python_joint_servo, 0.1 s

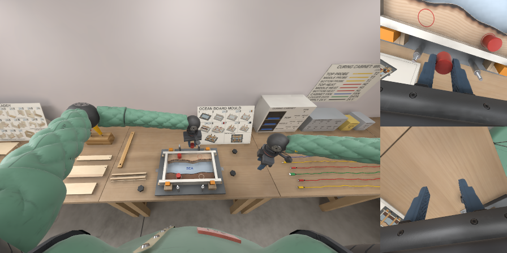R joints 89 76 -124 128 -114 62 -12, 501 -414 141, 0 0 -100, -93 36 0, 51. L joints 73 27 -102 106 69 -76 -90, 648 -18 125, 0 0 -100, -12 99 0, 26. Torso joints 931. Base. Head 0 46. Camera 145 -5 831, 69 0 -72, 0 -100 0
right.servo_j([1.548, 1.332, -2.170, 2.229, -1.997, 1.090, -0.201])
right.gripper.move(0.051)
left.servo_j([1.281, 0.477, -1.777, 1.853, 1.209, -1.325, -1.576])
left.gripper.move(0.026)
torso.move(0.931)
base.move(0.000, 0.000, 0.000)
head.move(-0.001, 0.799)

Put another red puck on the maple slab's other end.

right.servo_j([1.548, 1.331, -2.170, 2.229, -1.997, 1.091, -0.200])
left.servo_j([1.260, 0.421, -1.793, 1.870, 1.178, -1.333, -1.557])
left.gripper.move(0.000)
head.move(0.000, 0.796)
